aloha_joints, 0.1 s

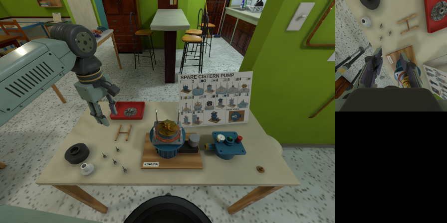R joints -92 108 67 110 64 104 88, 574 216 262, 0 0 -100, 92 -39 0, 46. Torso joints 618. Base. Head 0 43. Camera 239 0 593, 73 0 -68, 0 -100 0
[-1.597, 1.891, 1.163, 1.919, 1.112, 1.819, 1.529, 0.38, 0.618, 0.000, 0.000, 0.000, 0.001, 0.751]

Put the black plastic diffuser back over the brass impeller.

[-1.661, 1.862, 1.220, 1.833, 1.182, 1.816, 1.616, 0.38, 0.620, 0.000, 0.000, 0.000, 0.001, 0.750]
